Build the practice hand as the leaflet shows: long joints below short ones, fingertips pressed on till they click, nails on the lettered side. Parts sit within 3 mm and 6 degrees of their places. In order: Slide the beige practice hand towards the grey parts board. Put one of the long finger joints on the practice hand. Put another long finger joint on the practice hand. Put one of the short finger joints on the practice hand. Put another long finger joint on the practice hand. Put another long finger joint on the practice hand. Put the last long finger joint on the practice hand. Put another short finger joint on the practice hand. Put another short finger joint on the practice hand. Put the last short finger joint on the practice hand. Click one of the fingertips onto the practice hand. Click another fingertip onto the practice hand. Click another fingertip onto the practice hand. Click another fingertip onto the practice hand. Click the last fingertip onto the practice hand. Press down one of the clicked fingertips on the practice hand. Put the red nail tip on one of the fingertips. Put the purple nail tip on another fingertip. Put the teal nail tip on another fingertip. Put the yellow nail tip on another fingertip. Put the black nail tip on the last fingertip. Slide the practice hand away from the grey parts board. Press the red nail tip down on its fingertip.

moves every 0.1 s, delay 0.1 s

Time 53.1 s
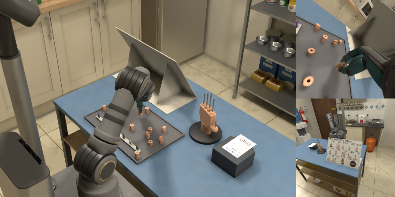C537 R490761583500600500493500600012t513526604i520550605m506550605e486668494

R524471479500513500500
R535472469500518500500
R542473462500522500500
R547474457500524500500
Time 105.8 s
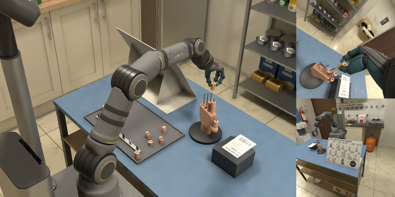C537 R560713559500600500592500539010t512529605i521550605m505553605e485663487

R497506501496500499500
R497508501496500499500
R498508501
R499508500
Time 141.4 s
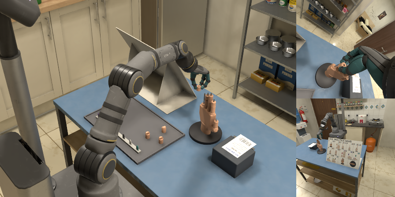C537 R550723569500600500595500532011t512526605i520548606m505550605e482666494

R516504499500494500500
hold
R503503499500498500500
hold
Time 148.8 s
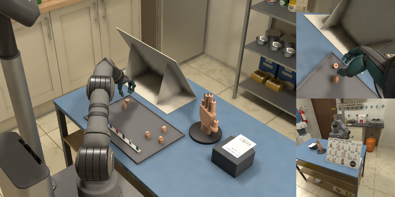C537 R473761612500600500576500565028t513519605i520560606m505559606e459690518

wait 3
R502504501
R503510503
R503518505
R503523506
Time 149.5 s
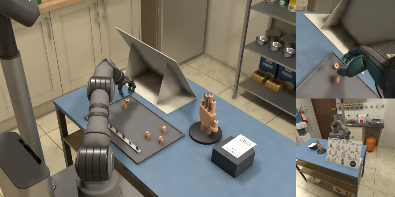C537 R473763612500600500576500565028t513519605i520560606m505559606e459691518

R503524504
R502522502
R501516500
R501511500
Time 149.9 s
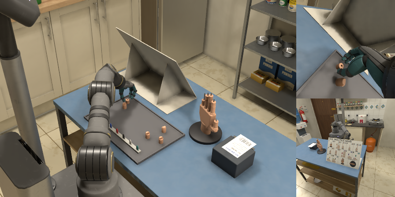C537 R474771614500600500576500565028t513519605i520560606m505559606e459697520

hold
R501503499
hold
hold
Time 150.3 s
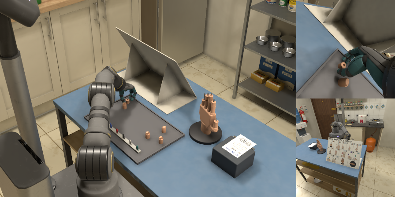C537 R474773614500600500576500565028t513519605i520560606m505559606e459699521

hold
Rt500506500i500493500m500494500
hold
Rt500506500i500492500m500494500
Rt500505500i500492500m500494500
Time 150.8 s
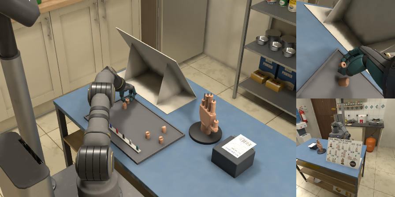C537 R474773614500600500576500565018t513524605i520554606m505555606e458699521

Rt500505500i500493500m500494500
Rt500505499i500492499m500494499
Rt500503499i499496499m500498499
Rt500508497i498496498m500498498
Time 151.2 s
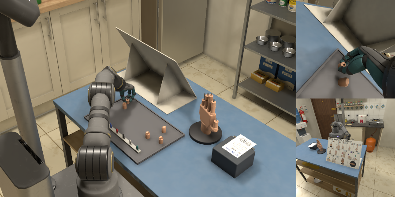C537 R474773614500600500576500565011t513526605i521548606m505550606e458699521

Rt501510497m500498498
Rt501511497i499495498m500496498
R501497500t501509498
R500492500i499494498
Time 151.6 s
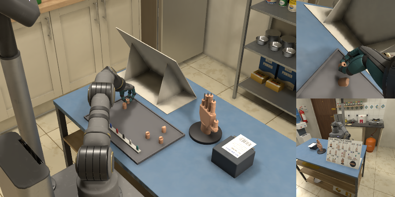C537 R474773614500600500576500565010t512527604i520548606m505550605e458699521

R500484500
R500473499
R502467497
R504464495500501500500
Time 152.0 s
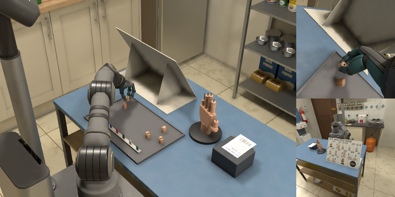C537 R474768614500600500576500565010t512527605i521548606m505550605e459697520

R508463488499502500500
R515461479499503500500
R523458470500504500500
R531456462500505500500
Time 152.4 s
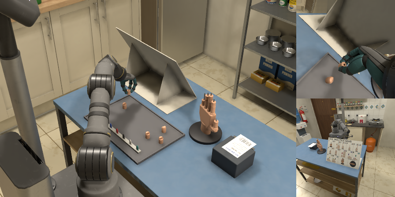C537 R476756610500600500578500563010t512527605i521548606m505550605e460688517

R537455458500506501500
R541456457499506501500
R545458457499506500500
R549460458499506500500
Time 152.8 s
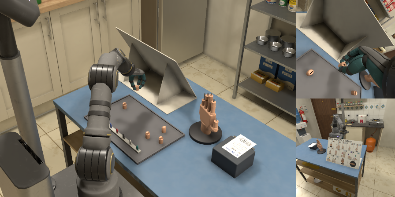C537 R488742598500600501581500558010t512527605i521548606m505550605e463672507

R552463459499506500500t502509497m500496499
R555465461499506500500
R557468464500506500500
R560470466500506500500
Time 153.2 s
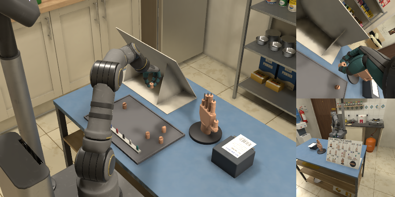C537 R504731585500600500585500553010t513527604i521548606m505550606e467663496

R562472469500506500500
R565475471500506500500
R567479474500506500500
R570483478500506500500
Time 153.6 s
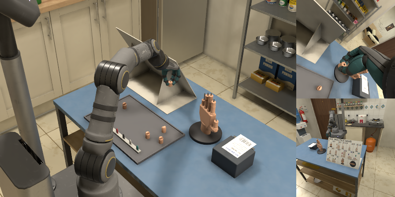C537 R523722576500600500588500548010t513527604i521548606m505550606e472659490

R569489482499506500500
R567495486499505500500
R558501490500505499500
R548507494
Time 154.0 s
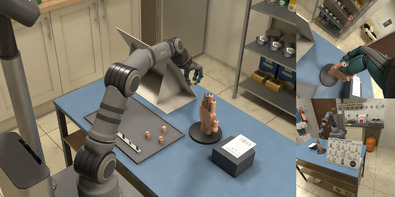C537 R544719570499600500591501542010t513527604i521548606m505550606e479662490

R534511497501503499500
R521512498
R510510499
hold
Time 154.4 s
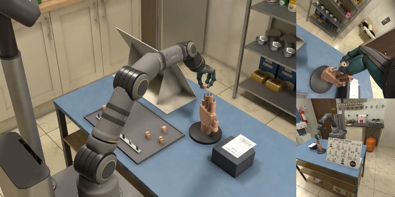C537 R555722569500600500592500539010t513527604i521548606m505550606e485667493

hold
hold
hold
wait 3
R500504499500500499500
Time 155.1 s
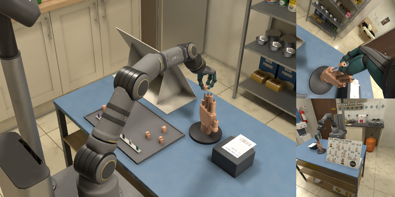C537 R555723569500600500592500539010t513527604i521548606m505550606e486668493

R500508499501500497500
R499509499e499497497
R500509499
R500507499
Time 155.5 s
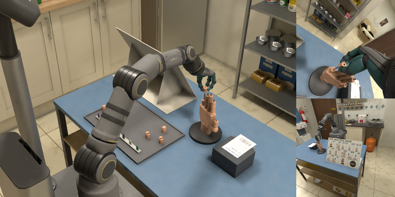C537 R555726569502600501592497539010t513527604i521548606m505550606e485667493

R500507500
R500508499
R501511499
R501516499
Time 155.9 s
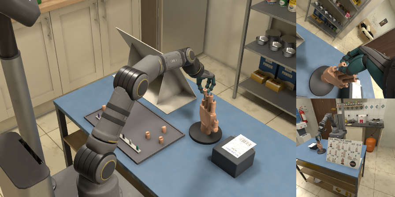C537 R555728569503600501592497539010t513527604i521548606m505550606e485667493

R501521500
R500519500
R500515500
hold
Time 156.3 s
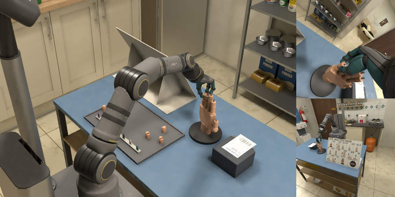C537 R555734569503600501592497539010t513527604i521548606m505550606e486668494

hold
hold
hold
Rt502507499i499496499m500497499
Rt501502500i500499500m500499500
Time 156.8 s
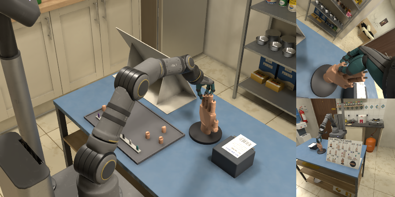C537 R555735569503600501592497539010t513527604i521548606m505550606e486669495

Rt500499500i500501500m500501500
Ri500501500m500501500
Rt500498500i500502500m500502500
Rt500498500i500502500m500503500
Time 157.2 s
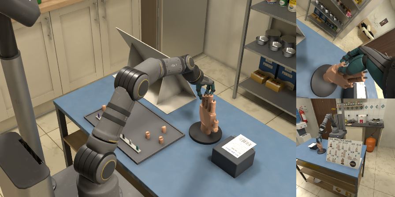C537 R555735569503600501592497539013t513525605i521550606m505551606e486669495

Rt500494499i499507499m500507499
Rt500493500i499510499m500508499
Rt500496500m500506500
Ri500504500
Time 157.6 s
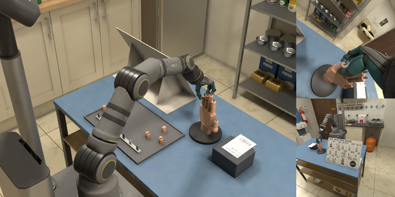C537 R555735569503600501592497539023t513521604i520556605m505557605e486669495

R501499499
R501495499
R500488499
R500477499500499500500
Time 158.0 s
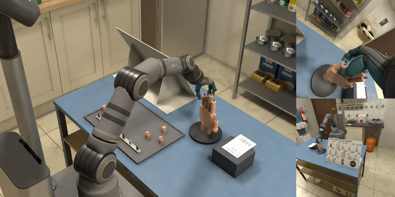C537 R555735569503600501592497539028t513519605i520560605m505560606e486669495

R500466499500496500500
R499457495500490500500
R497452490500484500500
R494455483500481501500
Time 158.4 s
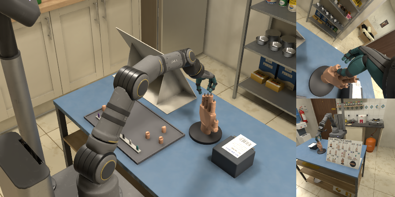C537 R555726569503600501590497543028t513519605i520560605m505560606e486666492

R491462477500480501500
R486475472499481500500
R482487470499482500500
R477503469499481500500
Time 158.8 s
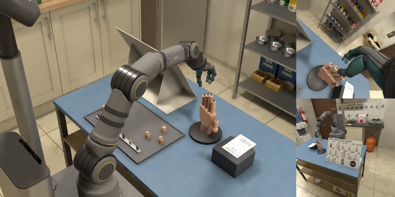C537 R552714563502600502580497560028t513519605i520560605m505560606e484660482

R472516470500479501500
R468529473499477501500
R466539479499476501500
R465546486499475501500
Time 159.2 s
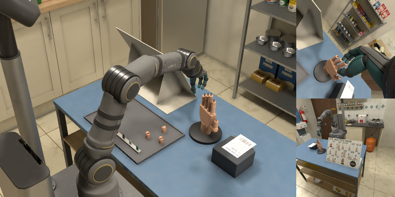C537 R544717554502600502564498576028t513519605i520560605m505560606e479654472

R466550493499474501500
R466551499499473501500
R467552505499473501500
R468552509500473501500
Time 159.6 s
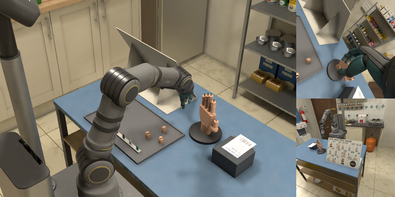C537 R533732551501600501541499591028t513519605i520560605m505560606e480654469

R469551513500474501500
R471548516500475501500
R473544518500477500500
R477538517500480500500
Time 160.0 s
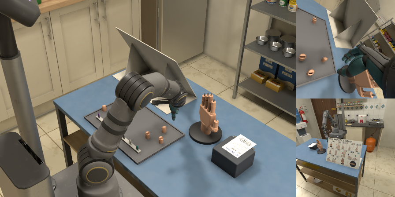C537 R523748554500600500513500599028t513519605i520560605m505560606e491659470

R482531515500483500500
R487522511500488501500
R492515508500491501500
R495508505
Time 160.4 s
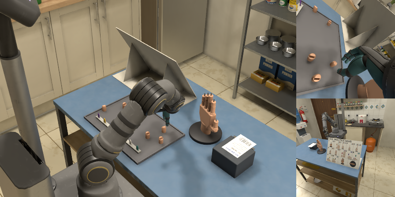C537 R516759559500600500494500600028t513519605i520560605m505560606e499666474

hold
hold
hold
hold
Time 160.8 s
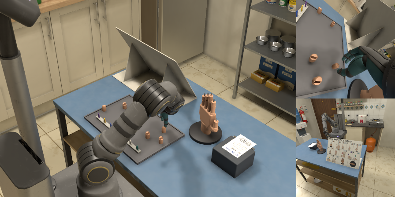C537 R515761560500600500489500599028t513519605i520560605m505560606e501668475

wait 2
R500503501500499500500
R499507504500498500500
R498512506
R498515506500497500500
R499520504
